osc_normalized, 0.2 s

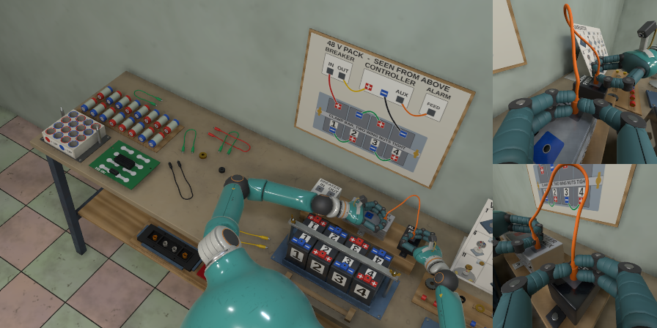R 660 -78 139, 53 81 -26, 84 -54 5, 3, tips 0 -12 129, 12 7 131, -12 9 131. L 630 18 144, 69 -69 -23, -71 -70 -1, 3, tips 0 12 131, 12 -7 131, -12 -10 132. Base. Camera -544 -437 1603, 49 48 -73, 74 -68 5

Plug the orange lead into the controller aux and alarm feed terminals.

[-0.001, 0.000, 0.028, 0.000, 0.000, 0.000, 1.00, 0.000, 0.000, 0.000, 0.000, 0.000, 0.000, 0.000, 0.000, 0.000, 0.003, -0.005, 0.030, 0.000, 0.000, 0.000, 1.00, 0.000, 0.000, 0.000, 0.000, 0.000, 0.000, 0.000, 0.000, 0.000, 0.000, 0.000, 0.000]
